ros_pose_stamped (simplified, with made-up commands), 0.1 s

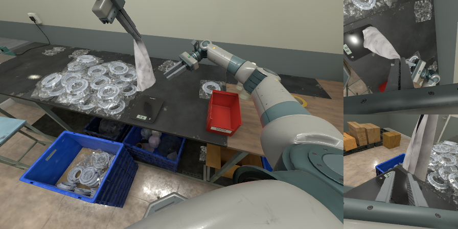R 703 -232 1116, -6 91 -40, 100 7 0, 30. L 736 -110 1319, 23 -48 -85, 58 -63 51, 2. Camera 129 -31 1507, 60 -23 -77, -37 -93 0
right_pose: {position: {x: 0.7028, y: -0.2320, z: 1.1163}, orientation: {x: -0.572, y: -0.611, z: -0.373, w: 0.401}}
right_gripper: {position: 0.0299}
left_pose: {position: {x: 0.7357, y: -0.1096, z: 1.3191}, orientation: {x: 0.903, y: 0.330, z: 0.026, w: 0.274}}
left_gripper: {position: 0.0016}

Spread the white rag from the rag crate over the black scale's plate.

right_pose: {position: {x: 0.7143, y: -0.2218, z: 1.1149}, orientation: {x: -0.516, y: -0.661, z: -0.331, w: 0.432}}
left_pose: {position: {x: 0.7354, y: -0.1096, z: 1.3193}, orientation: {x: 0.903, y: 0.331, z: 0.025, w: 0.274}}
left_gripper: {position: 0.0000}
